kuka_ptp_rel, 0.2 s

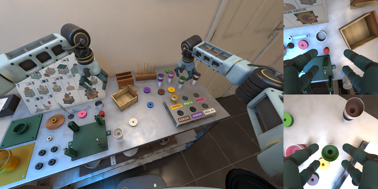R joints 82 39 -82 59 -111 84 -18, 634 -349 956, 17 -20 -97, -77 -64 0, 43, tips 19 -30 131, 19 30 131, -19 30 131, -19 -30 131. L joints 93 33 -85 84 -89 96 -39, 532 146 1039, 0 0 -100, 0 -100 0, 48, tips 19 32 131, 19 -32 131, -19 -32 131, -19 32 131. Torso joints 724. Base. Head -8 50. Camera 131 -11 1420, 64 -9 -77, -14 -99 0

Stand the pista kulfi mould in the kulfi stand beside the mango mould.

R: PTP_REL {A1 -1.91, A2 -0.52, A3 -0.46, A4 -0.89, A5 -0.51, A6 -2.27, A7 0.30}
R: GRIP(36.4)
R: SET_thumb({thumb_x 0.0, thumb_y 6.2, thumb_z 0.0})
R: SET_index({index_x 0.0, index_y -6.3, index_z 0.0})
R: SET_middle({middle_x 0.0, middle_y -6.3, middle_z 0.0})
R: SET_ring({ring_x 0.0, ring_y 6.3, ring_z 0.0})
L: PTP_REL {A1 0.01, A2 0.05, A3 0.01, A4 0.12, A5 0.00, A6 0.01, A7 0.07}
L: GRIP(48.0)
